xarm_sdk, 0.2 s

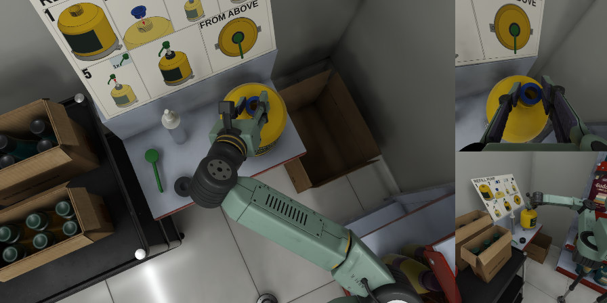R 680 -356 221, 46 -67 -58, -58 -72 37, 38. Base. Camera 488 -169 1005, 17 -11 -98, -53 -85 0
arm.set_servo_cartesian([679.6, -355.6, 221.3, 147.2, -46.5, -13.8])
arm.set_gripper_position(266)
base.move(0.0, 0.0, 0.0)

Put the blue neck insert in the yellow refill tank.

arm.set_servo_cartesian([679.7, -355.2, 217.9, 147.3, -46.5, -13.9])
arm.set_gripper_position(197)
base.move(0.0, -0.3, 0.0)
